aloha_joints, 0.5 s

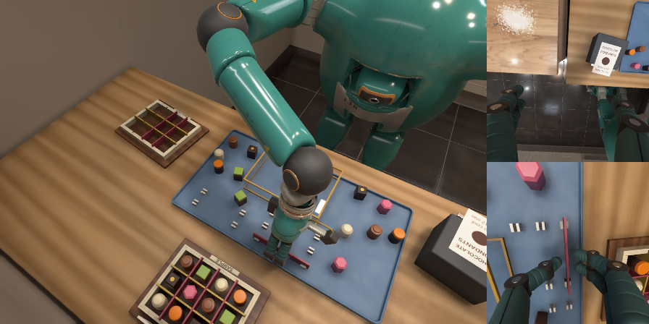R joints 125 39 -96 79 97 -72 66, 594 -26 36, 14 0 -99, 99 0 14, 17, tips 0 -18 145, 12 16 146, -12 17 147. L joints 115 119 -53 110 -61 116 -62, 341 440 295, 0 0 -100, 0 -100 0, 126, tips 0 75 145, 12 -74 147, -12 -74 147. Torso joints 364. Base. Camera 816 25 614, -51 -32 -80, -52 85 -1
[2.000, 2.070, -0.926, 1.917, -1.058, 2.016, -1.078, 1.00, 0.000, 0.075, 0.145, 0.012, -0.074, 0.147, -0.012, -0.074, 0.147, 2.184, 0.688, -1.671, 1.386, 1.690, -1.253, 1.152, 0.14, 0.000, -0.018, 0.145, 0.012, 0.016, 0.146, -0.012, 0.017, 0.147, 0.364, 0.000, 0.000, 0.000]

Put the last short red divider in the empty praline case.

[2.000, 2.070, -0.926, 1.917, -1.058, 2.016, -1.078, 1.00, 0.000, 0.075, 0.145, 0.012, -0.074, 0.147, -0.012, -0.074, 0.147, 2.179, 0.686, -1.673, 1.386, 1.686, -1.248, 1.154, 0.06, 0.000, -0.013, 0.145, 0.012, 0.011, 0.146, -0.012, 0.012, 0.147, 0.364, 0.000, 0.000, 0.000]
